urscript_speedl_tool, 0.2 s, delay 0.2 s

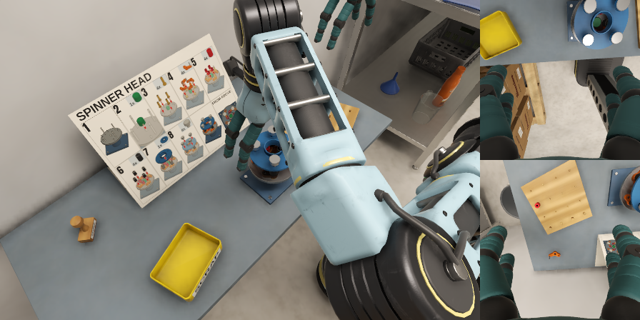R 221 405 636, 0 100 0, -77 0 -64, 112, tips 19 -66 131, 19 66 131, -19 66 131, -19 -66 131. L 22 423 336, 0 100 0, 77 0 64, 112, tips 19 66 131, 19 -66 131, -19 -66 131, -19 66 131. Base. Camera 739, -4 82 56, 100 5 0

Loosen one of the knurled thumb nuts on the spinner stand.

speedl(in_tool([0.000, 0.002, 0.000, 0.00, 0.00, 0.00]), a=5) # right
rq_move(0) # right
set_thumb([0.000, 0.000, 0.000]) # right
set_index([0.000, 0.000, 0.000]) # right
set_middle([0.000, 0.000, 0.000]) # right
set_ring([0.000, 0.000, 0.000]) # right
speedl(in_tool([0.000, -0.002, 0.001, 0.00, 0.00, 0.00]), a=5) # left
rq_move(0) # left
set_thumb([0.000, 0.000, 0.000]) # left
set_index([0.000, 0.000, 0.000]) # left
set_middle([0.000, 0.000, 0.000]) # left
set_ring([0.000, 0.000, 0.000]) # left
set_base([0.078, 0.246, 0.38])
